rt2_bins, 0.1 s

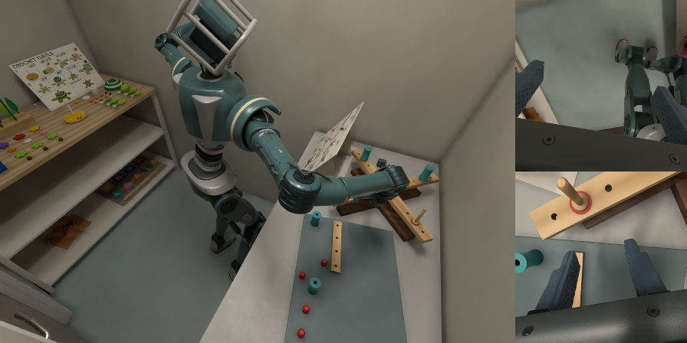R 272 -551 163, 22 31 -92, 81 -58 0, 47. L 284 362 351, 1 1 -100, -1 -100 -1, 110. Base. Camera -358 -762 865, 43 56 -71, 79 -61 0

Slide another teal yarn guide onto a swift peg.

0 113 138 123 126 129 147 146 128 128 128 128 128 128 0 128 128 128
